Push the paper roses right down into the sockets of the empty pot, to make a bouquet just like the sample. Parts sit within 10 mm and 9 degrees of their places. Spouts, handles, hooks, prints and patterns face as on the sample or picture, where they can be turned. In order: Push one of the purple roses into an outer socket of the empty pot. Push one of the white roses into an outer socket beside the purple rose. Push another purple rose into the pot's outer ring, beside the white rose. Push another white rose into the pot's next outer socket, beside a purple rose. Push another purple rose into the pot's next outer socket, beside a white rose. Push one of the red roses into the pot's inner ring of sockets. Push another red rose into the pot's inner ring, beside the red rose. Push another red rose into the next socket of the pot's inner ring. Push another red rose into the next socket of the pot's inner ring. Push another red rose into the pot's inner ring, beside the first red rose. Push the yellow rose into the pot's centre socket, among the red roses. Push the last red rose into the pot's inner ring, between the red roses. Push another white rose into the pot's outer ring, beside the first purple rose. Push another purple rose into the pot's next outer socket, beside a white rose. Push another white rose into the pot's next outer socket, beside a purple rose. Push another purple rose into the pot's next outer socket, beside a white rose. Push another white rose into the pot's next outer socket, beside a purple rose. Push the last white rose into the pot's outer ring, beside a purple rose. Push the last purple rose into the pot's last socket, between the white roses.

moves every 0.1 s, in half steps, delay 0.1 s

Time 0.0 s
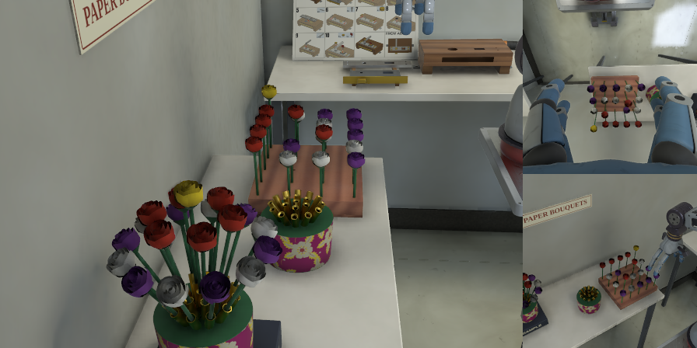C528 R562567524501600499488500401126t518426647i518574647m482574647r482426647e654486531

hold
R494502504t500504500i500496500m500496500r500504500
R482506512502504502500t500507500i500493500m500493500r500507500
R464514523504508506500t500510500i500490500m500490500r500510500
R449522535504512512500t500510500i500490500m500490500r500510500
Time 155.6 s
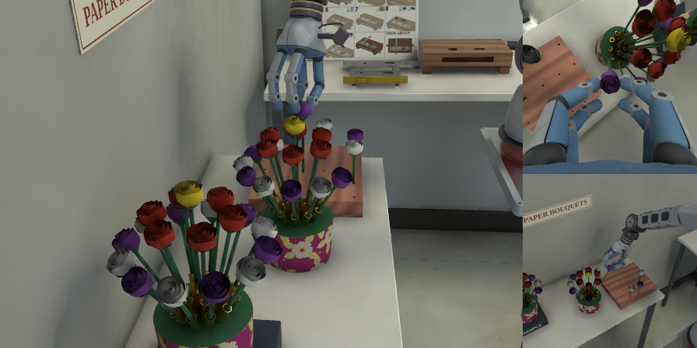C528 R505598496484590460443458429025t519481646i518521647m482521646r482480646e596491527

R498510494
hold
hold
hold
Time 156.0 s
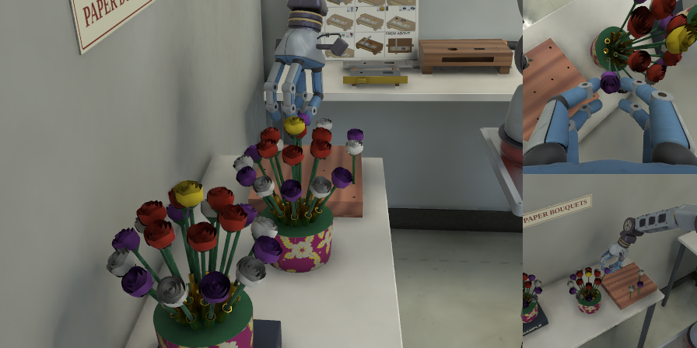C528 R504600493482589458442456431025t519481646i518521647m482521646r482480646e594492526

R500504502500502502500
R500510502500502504500
R500512500500502504500
R498512496m500501500
R500510494
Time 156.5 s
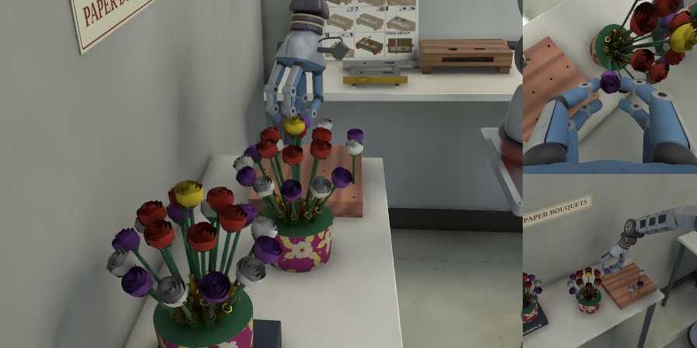C528 R504602494480589459442455432025t519481646i518521647m482521646r482480646e594492526

R500510494
R500506496
hold
Ri501498499m500499500
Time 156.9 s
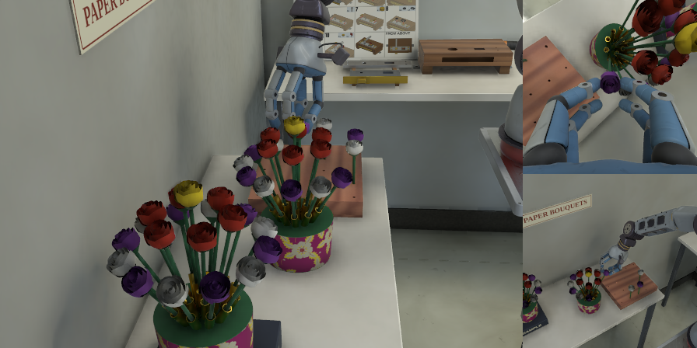C528 R504604492480589459442455432025t519481646i518521647m482522646r482480646e593492526

R500500500i501498499
Ri501498499
Rt499501500i501498500r500501500
Rt499503499i501496499m500497499r500503499
R500502498t500506498i501490497m500492498r500508498
Rt500509497i501486495m500488496r500512496
R500506496t500509497i501487496
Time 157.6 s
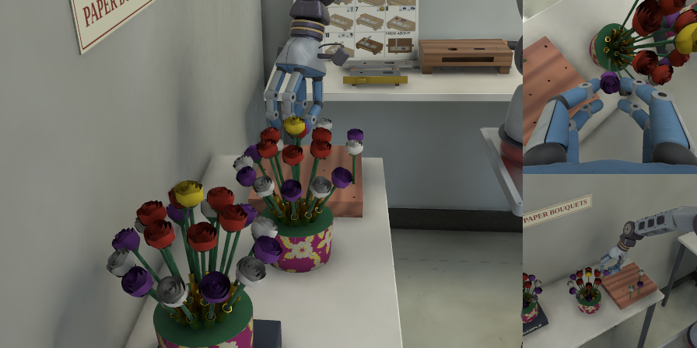C528 R504604492480589459442455432023t518481646i518521646m482518645r482483645e593492525

R500506496t500510497i501487496m500494498
R498508496i501487496
R498506496i501487496
R500506498i501487496
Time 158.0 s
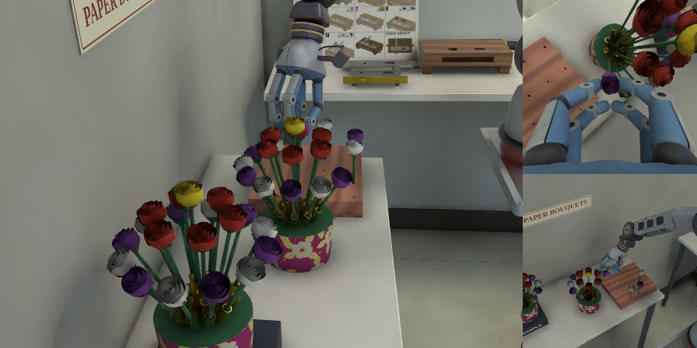C528 R504605492480589459442455432020t518484646i518519646m482509642r482492642e592492525

Rt500507498i501487496
Ri501488496
Ri502488496
Rt500506498i501491497
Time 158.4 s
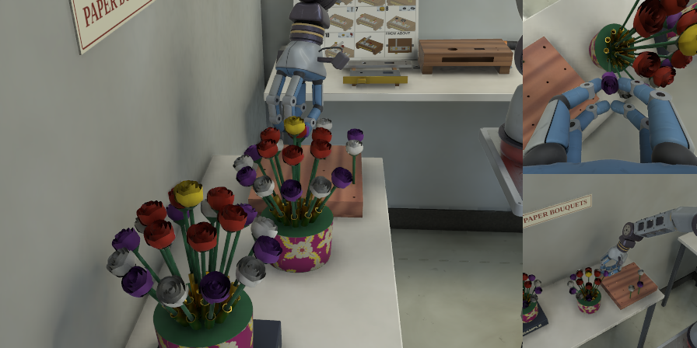C528 R504605492480589459442455432019t518484646i518518646m482508642r482492642e592493525

Rt500502499i500497499
R500500500t500499500i500501500
R500498502m500501500r500499500
R500492506t500499500i500501500m500502500r500498500
R502480516t500499500i500501500
R509470528t500497500i500503500m500504501r500496501
R519478538t500493500i500507500m500510502r500489502
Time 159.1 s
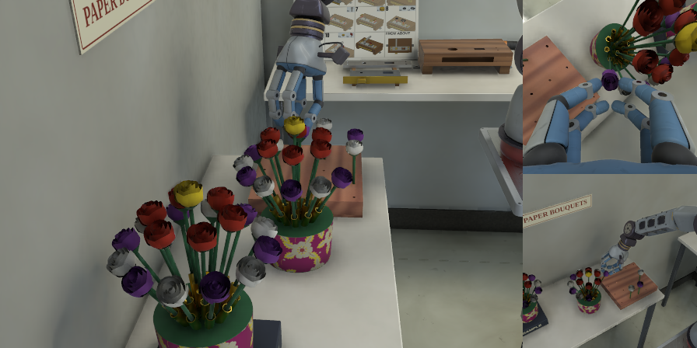C528 R504603494480589459442455432023t518482646i518520646m482510642r482491642e593492526

R525496540t500491500i500509500m500514503r500485503
R518512524i500506500m500513503r500486503
R508520504m500509502r500491502
R500522490m500506501r500495501
